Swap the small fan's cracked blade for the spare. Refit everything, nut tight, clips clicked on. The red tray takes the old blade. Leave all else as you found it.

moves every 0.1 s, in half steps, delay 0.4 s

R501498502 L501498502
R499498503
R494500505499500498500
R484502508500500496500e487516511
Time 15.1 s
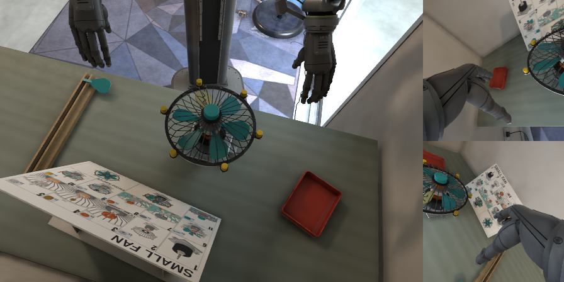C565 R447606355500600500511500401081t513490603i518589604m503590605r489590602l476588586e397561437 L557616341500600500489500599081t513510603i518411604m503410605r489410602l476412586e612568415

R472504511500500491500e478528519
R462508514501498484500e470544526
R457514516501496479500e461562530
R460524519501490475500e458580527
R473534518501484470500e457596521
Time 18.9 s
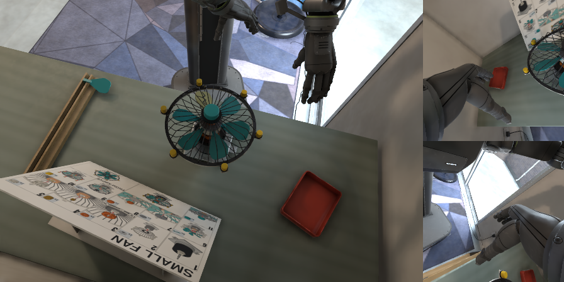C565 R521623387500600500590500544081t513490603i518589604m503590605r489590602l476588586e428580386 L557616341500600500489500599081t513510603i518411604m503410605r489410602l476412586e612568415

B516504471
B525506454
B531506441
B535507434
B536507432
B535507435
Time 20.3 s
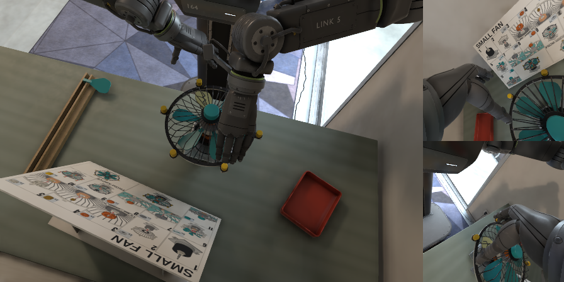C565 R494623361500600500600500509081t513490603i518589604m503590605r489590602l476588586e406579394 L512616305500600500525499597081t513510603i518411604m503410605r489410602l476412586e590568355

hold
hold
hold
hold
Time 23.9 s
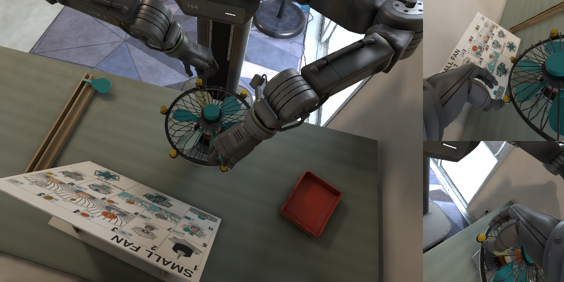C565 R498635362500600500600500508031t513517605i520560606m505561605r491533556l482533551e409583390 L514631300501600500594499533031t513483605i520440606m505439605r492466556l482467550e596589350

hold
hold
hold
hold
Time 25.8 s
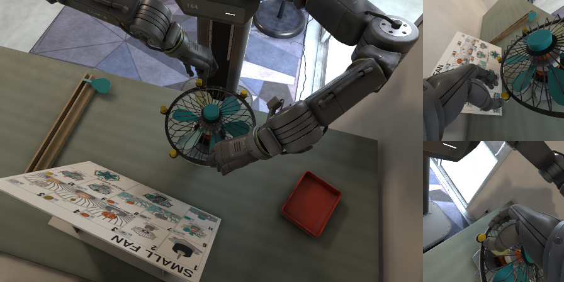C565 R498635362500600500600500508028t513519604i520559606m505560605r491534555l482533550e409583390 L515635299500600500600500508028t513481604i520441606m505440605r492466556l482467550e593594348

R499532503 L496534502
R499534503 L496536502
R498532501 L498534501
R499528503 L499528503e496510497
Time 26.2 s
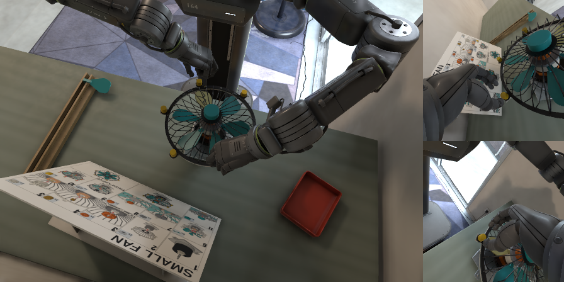C565 R498636362500600500600500508028t513519604i520559606m505560605r491534555l482533550e409584389 L515636299500600500600500508028t513481604i520441606m505440605r492466556l482467550e593594348

R499518503 L499518503e494504496
hold
hold
Rt500503500i500496500m500497500 Lt500497500i500504500m500503500
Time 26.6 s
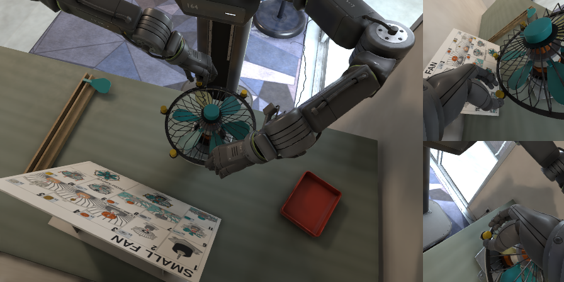C565 R498642362500600500600500508028t513519604i520559606m505560605r491534555l482533550e409587389 L514642299500600500600500508028t513481604i520441606m505440605r492466556l482467550e593597348

Rt500505500i500494500m500495500 Lt500495500i500506500m500505500
Rt500505500i500494500m500495500 Li500506500m500505500
Rt500505500i500494500m500495500 Lt500496500i500506500m500505500
Rt500504500i500494500m500495500 Lt500496500i500506500m500505500
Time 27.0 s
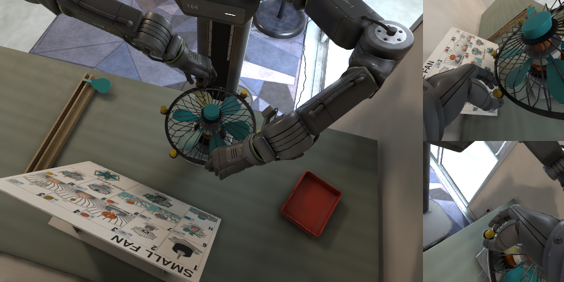C565 R498643362500600500600500509027t513519605i520559606m505560605r491534555l482533550e409588389 L514643299500600500600500508027t513481604i520441606m505440605r492466556l482467550e593597348

Rt500504500i500494500m500495500 Lt500496500i500506500m500505500
Rt500504500i500493500m500495500 Lt500496500i500506500m500505500
Rt499500500i500498499m500495500 Lt500501500i500507500m500505500
Rt500501500i500497499m500499500 Lt500499500i500503499m500501500
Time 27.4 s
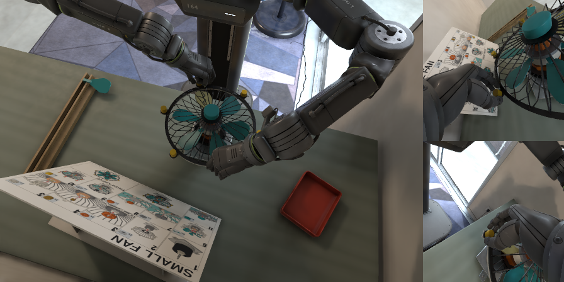C565 R498643362500600500600500508016t513525605i520552606m505554605r491534555l482533550e409588389 L514643299500600500600500508016t513476604i520448606m505446605r492466556l482467550e593597348

Rt501511496i499493497m500495497 Lt501489497i499506497m500504498r500500499
Rt502521492i498488496m499492495r500500498l501500498 Lt502478492i497510495m499508495r500500497l500500498
Rm499491496 Lt503475490i497511494m499510494l501500498
Rr500500498 Lt502481493i498509495m499508496
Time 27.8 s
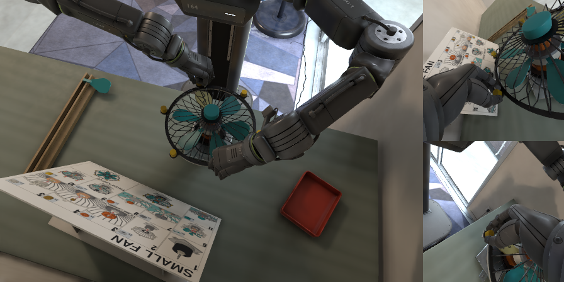C565 R498643362500600500600500508011t512526605i520548606m505550606r491534555l482533550e409588389 L514643299500600500600500508011t513475605i521453607m505450606r492466556l482467550e593597348

Rm500492496r500500498l501500498 Lt502481492i498510495r500500498l501499498
Rr500500498 Lt503479492i498511496m500509496r500500498
Rr500500498l500500498 Li497511496r500500498l500500498
Lt503477490i496512495m500510495r500500498l500500498
Rr500500498l500500498 Li496513494r500500498
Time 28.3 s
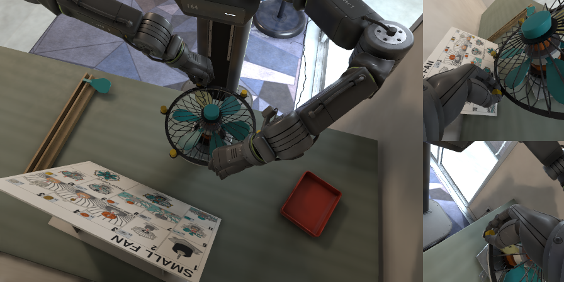C565 R498643362500600500600500508006t513528604i521546606m505549605r492534552l483533547e409588389 L514644299500600500600500508006t513472604i521454605m504451605r492466552l482466547e593597348

Lr500500498l500500498
Lt503475489m500511495r500499498
Rr500501498l500501499 Ll500499498
R499496503 L499494503
R499492503 L499492503
R499490503 L499488503r500499499
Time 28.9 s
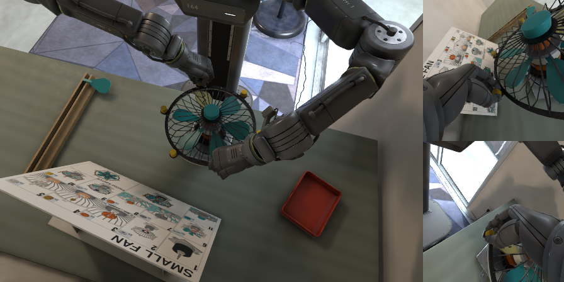C565 R498643362500600500600500508006t513528604i521546606m505549605r492534550l482533545e409588389 L514644299500600500600500508006t513472604i520454605m505451605r492466549l482466544e593597348

R501486502t502519493i496489496m500491496r500501499l500501499 L499486503
R501484502t502522491i496488494m499490495 L499482503
R501482502t502524489i496486493m499488494 L499480503
R499484503t503525489i496485493r500501499 L500488504
Ri496487494 L501494502
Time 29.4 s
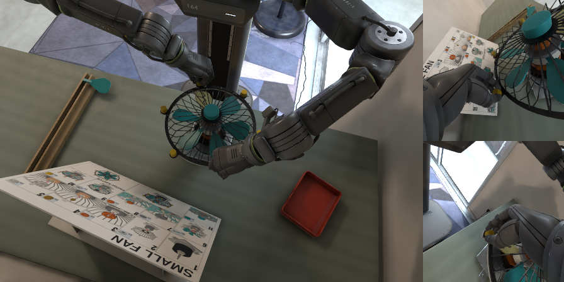C565 R498643362500600500600500508007t513528604i521547606m505549605r492535548l482534544e409588389 L514643299500600500600500508007t513472604i521454606m505451605r492465548l482465543e593597348

R500494500t502521490i497488495m500488494
hold
hold
hold
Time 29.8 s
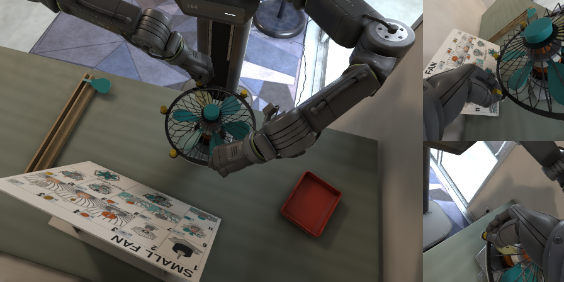C565 R498641362500600500600500508001t513533603i519544605m504549605r492536547l482535543e409587389 L514641299500600500600500508006t512471604i520454605m505451605r492465547l482465543e593596348

R499498503
hold
hold
hold
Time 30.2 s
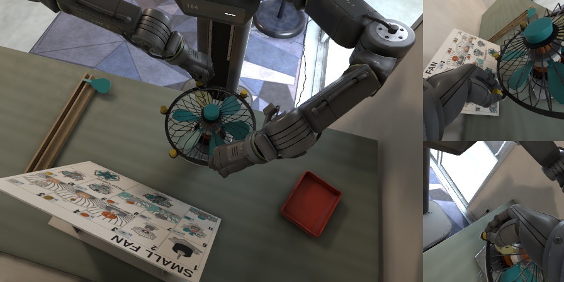C565 R498641362500600500600500508000t514533603i522540604m506549605r492536547l482535543e409587389 L514641299500600500600500508006t512471604i520454605m505451605r492465547l482465543e593596348

hold
hold
hold
hold
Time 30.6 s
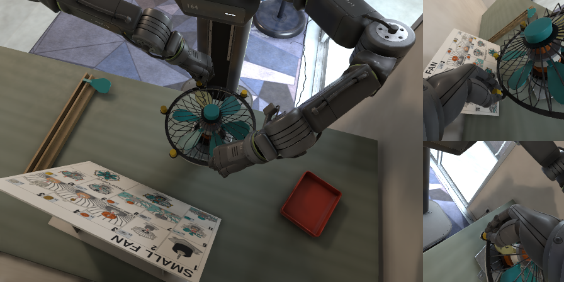C565 R498641362500600500600500508000t514533603i522540604m506549605r492536547l482535543e409587389 L514641299500600500600500508006t512471604i520454605m505451605r492465547l482465543e593596348

Rt502521490i496493496
Rt502517492i496495497m499490494r500500501 Lt504479491r499499499
Rt500504498i498504500m499499498r500500503l500500502 Lt504481492i497512495m500510494
Rt500490501i499514501m500508499r500499505l501498505 Lt504482493i497511495m500509495
Rt500485502i501516501m500511500r500498504l501498506 Lt503483493
R501500502t500484502i500517501m501511501r500499503 Lt503483494i497510496m499508496
Rt500491501i499509501m500505501l500500503 Lt503484494
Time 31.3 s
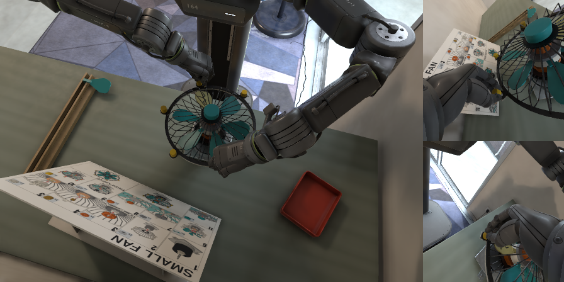C565 R498641362500600500600500508000t513533603i521542604m505549605r492536547l482535543e409587389 L514641299500600500600500508006t512471604i520454605m505451605r491464547l482465543e593596348

Rt500497500i499503500r500500502 Li497509496
Rl500500501
Rr500500502
hold
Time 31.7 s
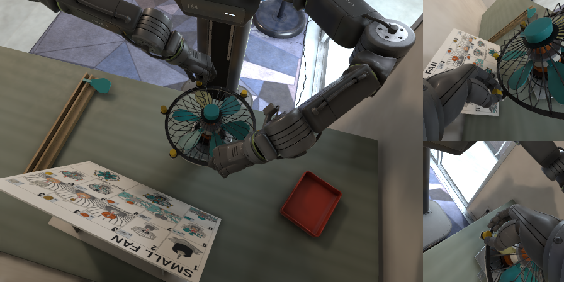C565 R498641362500600500600500508027t513520605i521559605m505560605r492535552l482533549e409587389 L514641299500600500600500508007t513472604i520454605m506451605r491464547l482465543e593596348

Rr500500501 L501488502
Rr500499501 L503470501t502485495m500507497
L520466490
L548478475
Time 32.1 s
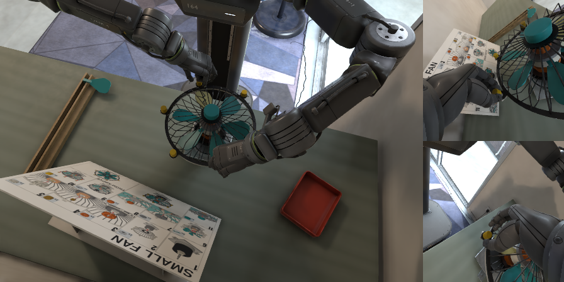C565 R498641362500600500600500508029t513518604i520560605m505560605r492534554l482533550e409587389 L514641299500600500600500508007t513472604i519453606m505451605r491464547l482465543e593596348

L566516462500502500500
L569560458
L555598467e503546496
L538622477e500552496
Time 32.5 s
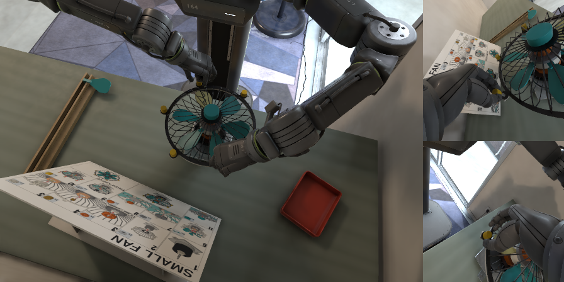C565 R498641362500600500600500508029t513518604i520560605m505560605r492534555l482533550e409587389 L516637298500600500600500508007t513472604i519453605m506451605r491464547l482465543e594595348

L527626487e493554495
L520624490e488556494
L514608493
L510590497
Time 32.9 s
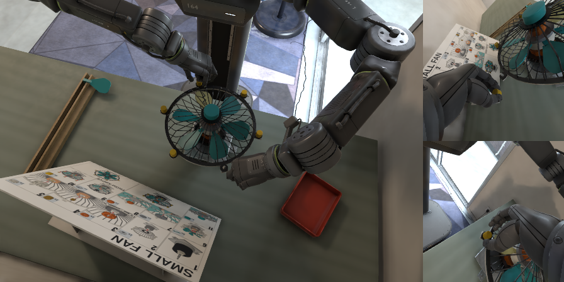C565 R498641362500600500600500508029t513518604i520560605m505560605r492534555l482533550e409587389 L526647291499600500600501507007t513472604i519453605m506451605r491464547l482465543e596602349

L504570500
L503556501t501484495i499509497m499506497
L501538502
L499520503
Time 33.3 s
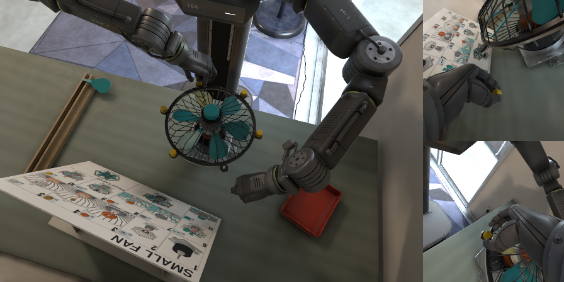C565 R498641362500600500600500508029t513518604i520560605m505560605r492534555l482533550e409587389 L530667289499600500600501507007t513472604i519453605m506451605r491464547l482465543e594610348

hold
L499500503
hold
hold
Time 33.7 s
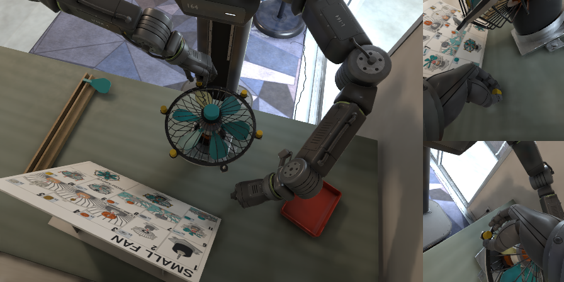C565 R498641362500600500600500508029t513518604i520560605m505560605r492534555l482533550e409587389 L530676289499600500600501507007t513471604i520453606m505451605r491464547l482465543e593614348

Lt501490497i498507498m500505498
Lt500497499i499502499m500502499
Lt500501500i500499500m500499500
Lt500501500i500499500m500498500
Lt500501500i500498500m500498500
Lt500502500i500498500m500498500
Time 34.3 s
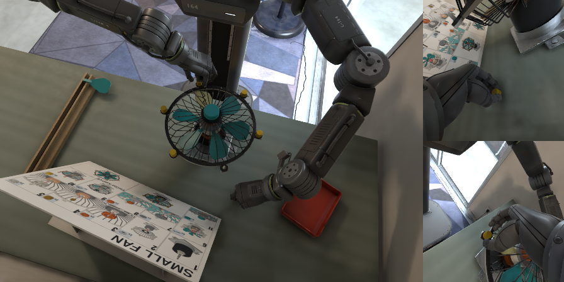C565 R498641362500600500600500508029t513518604i520560605m505560605r492534555l482533550e409587389 L530677289500600500600500507007t513472604i520453606m505451605r491464547l482465543e593614348

Lt500506500i500492499m500494500r500500501l500500501
Lt500508500i500488499m500491500r500501503l500501503
Lt500505500i500491499m500494500r501503504
Lr500502505l501501505
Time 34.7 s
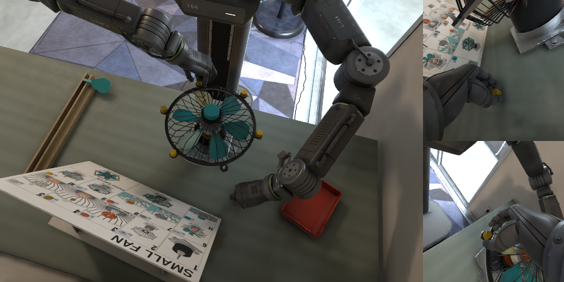C565 R498641362500600500600500508029t513518604i520560605m505560605r492534555l482533550e409587389 L530677289500600500600500507011t512474605i520451606m505448605r491464547l482465543e593614348

Lr500500503l500500503
Lr500500502
R499496503 Lr500500502l500500501
R499484503 Lr500501502
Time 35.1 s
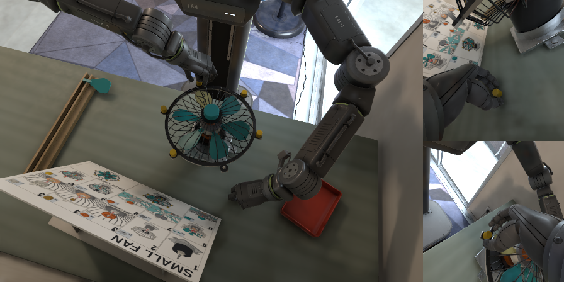C565 R498641362500600500600500508029t513518604i520560605m505560605r492534555l482533550e409587389 L530677289500600500600500507027t512480605i520441605m505441605r492466550l482466545e593614348

R499472503 Lr500500502
R498466501 Ll501500501
R499468503 L499498503
R499478503 Lr500500501
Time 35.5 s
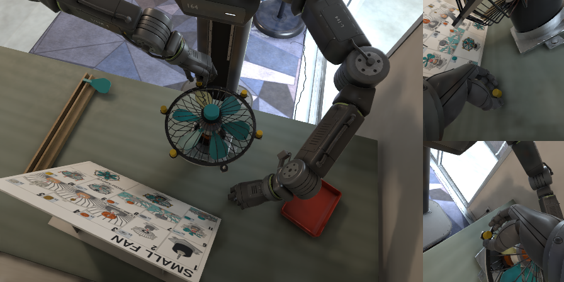C565 R498641362500600500600500508029t513518604i520560605m505560605r492534555l482533550e409587389 L530677289500600500600500507027t512481605i520440605m505441605r492466553l481466548e593614348

R499488503 Ll500501501
hold
hold
hold
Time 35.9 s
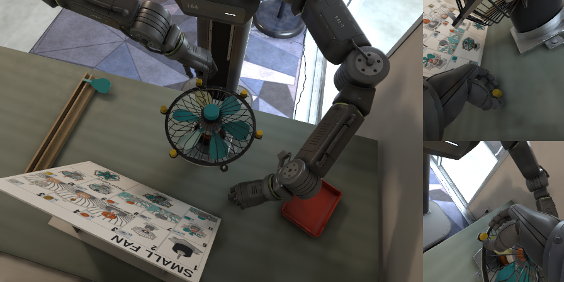C565 R498636362500600500600500508029t513518604i520560605m505560605r492534555l482533550e408585390 L530677289500600500600500507027t512481605i520440605m505441605r492466555l482467549e593614348

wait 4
R501510502
R501522502
R501532502
R499536503
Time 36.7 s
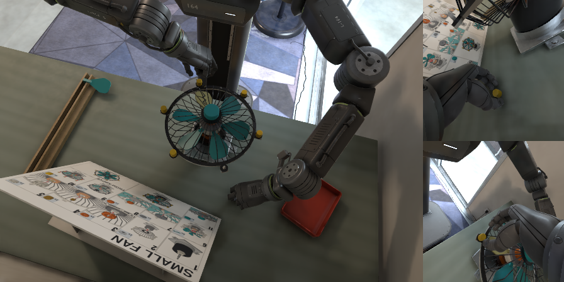C565 R498635362500600500600500508029t513518604i520560605m505560605r492534555l482533550e408585390 L530677289500600500600500507027t512481605i520440605m505441605r492466556l482467550e593614348

R499534503
R499528503e503506496
R499518503e503504496
hold
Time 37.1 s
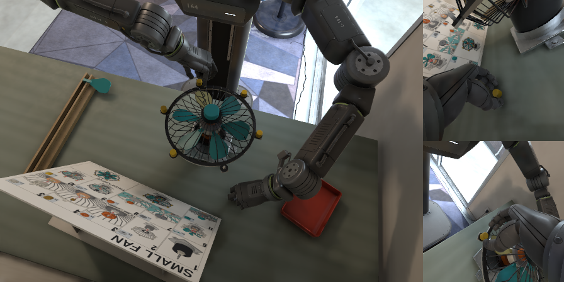C565 R498638362500600500600500508029t513518604i520560605m505560605r492534555l482533550e409586389 L530677289500600500600500507027t512481605i520440605m505441605r492466556l482467550e593614348

hold
Rt500503500i500498500m500497500
Rt500505500i500496500m500495500
Ri500496500m500495500
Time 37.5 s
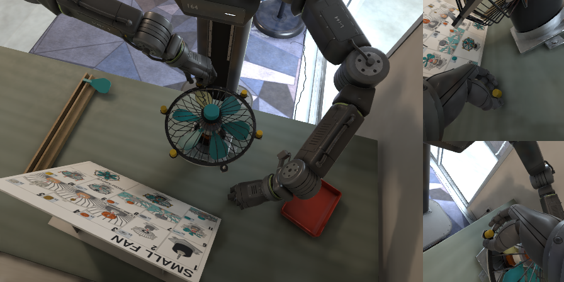C565 R498643362500600500600500508029t513518604i520560605m505560605r492534555l482533550e409588389 L530677289500600500600500507027t512481605i520440605m505441605r492466556l482467550e593614348

Rt500504500i500496500m500494500
Rt500504500i500496500m500494500
Ri500496500m500494500
Rt499504500i500495500m500494500
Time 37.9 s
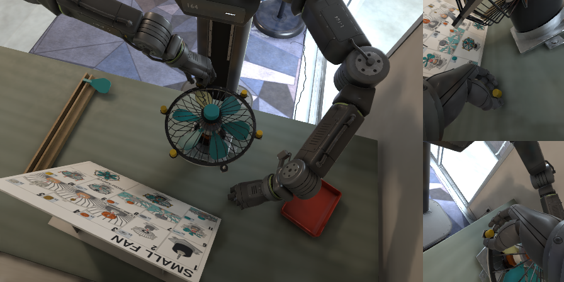C565 R498643362500600500600500508021t513522604i520557605m505556606r492534555l482533550e409588389 L530677289500600500600500507027t512481605i520440605m505441605r492466556l482467550e593614348

Rt499504500i500495500m500496499
Rt500504500i500495500m500500499
R499500503t500499500i500495500m500500499
Rt501507498i499498499m500495498
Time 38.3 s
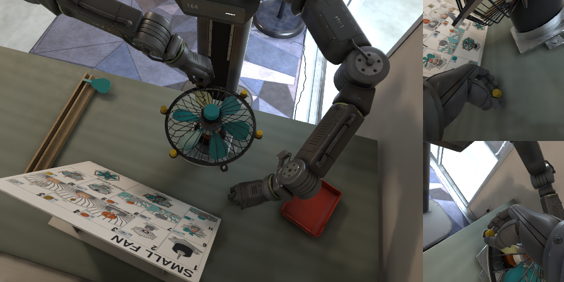C565 R498643362500600500600500508012t513526604i520552605m505550606r492534555l482533550e409588389 L530677289500600500600500507027t512481605i520440605m505441605r492466556l482467550e593614348

Rt501516494i498494497m500489496r500500498l500500498
Rt502520492i498492496m499488495
Rr500500497l501500498
Rt502518493l501500498
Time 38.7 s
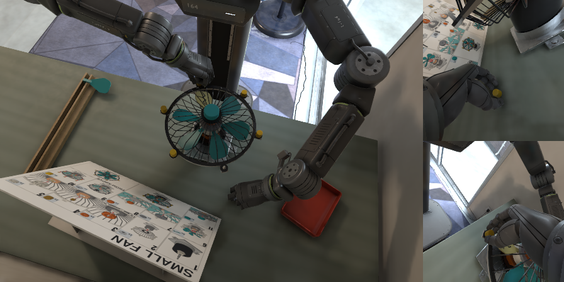C565 R498643362500600500600500508010t513527605i520549606m505550606r492534555l482533550e409588388 L530677289500600500600500507027t512481605i520440605m505441605r492466556l482467550e593614348

Rr500500498
Rr500500498l500500498
hold
Rt501518493r500500498l500500498
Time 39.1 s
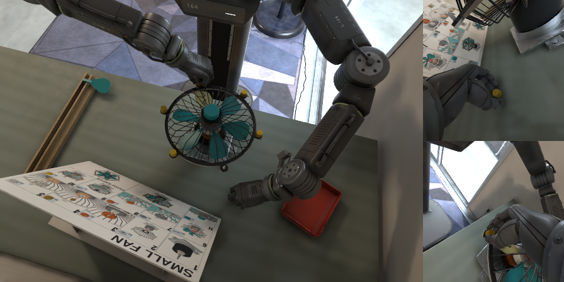C565 R498643362500600500600500509007t513529604i520549605m504548605r492534553l483533548e409588389 L530677289500600500600500507027t512481605i520440605m505441605r492466556l482467550e593614348

hold
Rr500500498l500501498
R501496502
R501492502
R501488502r499501499l500501499
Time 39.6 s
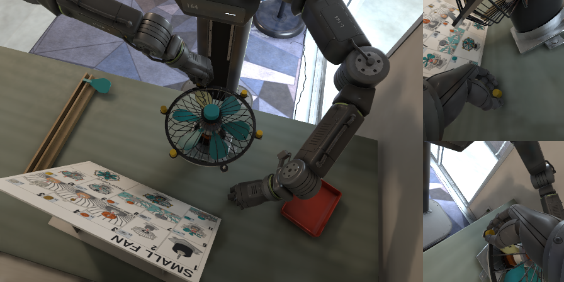C565 R498643362500600500600500509007t513529604i520549605m504548605r492533550l482533545e409588389 L530677289500600500600500507027t512481605i520440605m505441605r492466556l482467550e593614348

R501486502t501520492i498491497m501489495
R501484502t501523491i498489496m501488494
R499484503t502525489i498488495m500486493r500501499
R499484503m498486492
Rr500501499
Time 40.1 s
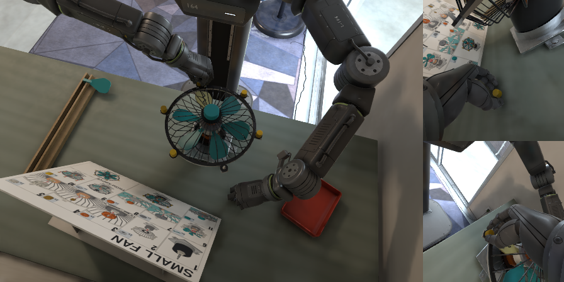C565 R498643362500600500600500509008t513529604i520549605m504548606r492534548l482535543e409588389 L530677289500600500600500507027t512481605i520440605m505441605r492466556l482467550e593614348

R499498503m499485492r500501499
Rt501520492i498491497m502487493
Rt500515494i498493497m502488494
Rr500501500
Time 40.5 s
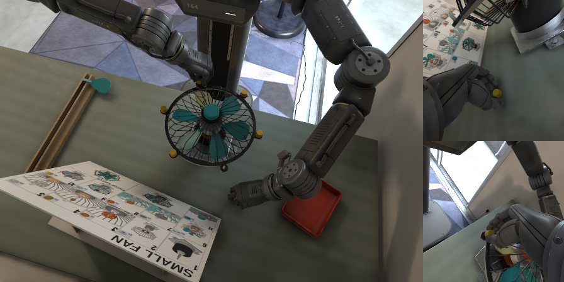C565 R498641362500600500600500508005t513530604i520548605m502548606r492535547l482535543e409587389 L530677289500600500600501507027t512481605i520440605m505441605r492466556l482467550e593614348

R499496503t500514495m500490495
R497484504t500513495i498494498
R491470504t500512496i498495499m500491496
R469468513t500512496
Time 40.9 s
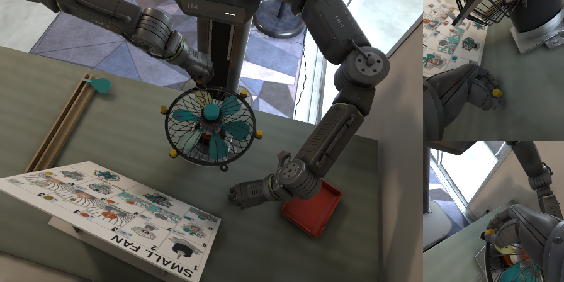C565 R498641362500600500600500508006t513530604i520548605m505549606r492536547l482535543e409587389 L530677289500600500600500507027t512481605i520440605m505441605r492466556l482467550e593614348

R442476522t500511497m499491496
R417508531i499496498e443520561
R407542534m499490495e435532572
R411574532500498500500t500513495i499495498e445544565
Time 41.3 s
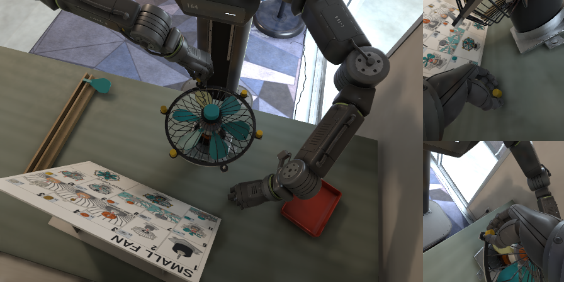C565 R497638362500600500600500508007t513529604i520548605m506549606r492536547l482535543e408586389 L530677289500600500600500507027t512481605i520440605m505441605r492466556l482467550e593614348

R423594528t500514495m500489494
R434606525t500515494i499494498
R444612522t500514495
R460608517
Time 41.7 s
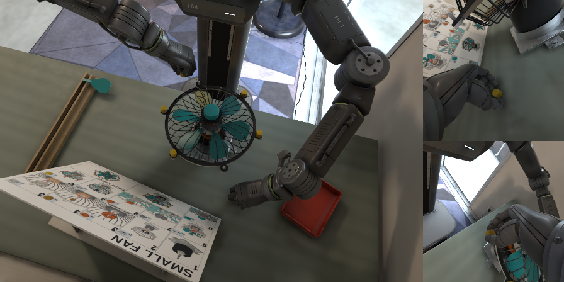C565 R483642367501600500600499509007t513529604i520548605m504549606r492536547l482535543e397590401 L530677289500600500600500507027t512481605i520440605m505441605r492466556l482467550e593615348

R472600511e496540506
R486586507e500532496
R494572505
R499556503
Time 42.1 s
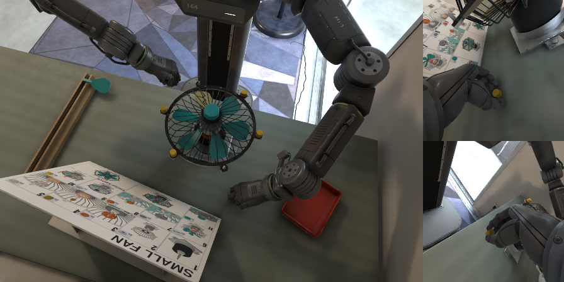C565 R473660370501600500600499509006t513530604i520548605m505549606r492536547l482535543e391600409 L530677289500600500600500507027t512481605i520440605m505441605r492466556l482467550e593614348

R499544503
R499528503
hold
R501504502
